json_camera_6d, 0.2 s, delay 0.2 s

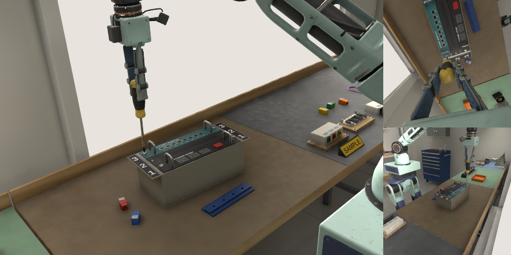R -134 -96 1001, 6 90 43, 53 34 -78, 31. Base. Camera 639, -6 -90 -44
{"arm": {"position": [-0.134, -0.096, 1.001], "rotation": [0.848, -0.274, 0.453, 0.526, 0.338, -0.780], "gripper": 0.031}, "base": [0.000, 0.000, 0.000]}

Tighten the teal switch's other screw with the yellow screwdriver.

{"arm": {"position": [-0.136, -0.097, 1.003], "rotation": [0.112, -0.440, 0.891, 0.992, -0.005, -0.127], "gripper": 0.000}, "base": [0.000, 0.000, 0.000]}
